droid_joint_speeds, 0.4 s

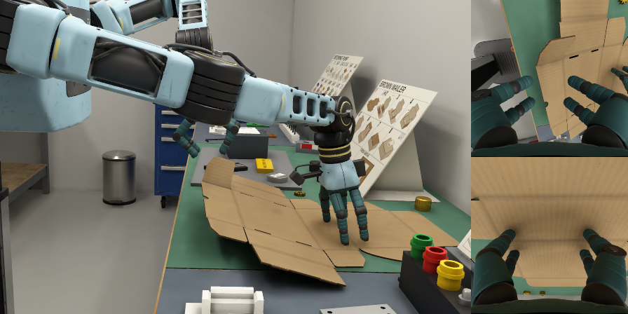R joints 75 0 -89 43 70 -71 -45, 616 -17 20, 22 0 -98, -3 100 0, 101, tips 19 -59 131, 19 58 131, -19 59 131, -19 -59 131. L joints 120 36 -120 133 -90 66 85, 354 98 130, 17 -1 -99, 98 -13 17, 46, tips 19 32 119, 19 -30 118, -19 -30 118, -19 30 119. Torso joints 734. Base. Camera 314 -926 357, 9 97 -22, 100 -8 4

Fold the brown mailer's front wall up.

[0.00, 0.00, 0.00, 0.00, 0.00, 0.00, 0.00, 0.23, 0.000, 0.000, 0.000, 0.000, 0.000, 0.000, 0.000, 0.000, 0.000, 0.000, 0.000, 0.000, -0.12, -0.30, -0.12, 0.14, -0.61, -0.02, 0.90, 0.64, 0.000, 0.002, -0.008, 0.000, -0.011, -0.009, 0.000, -0.011, -0.009, 0.000, 0.011, -0.009, 0.000, 0.000, 0.000, 0.000]
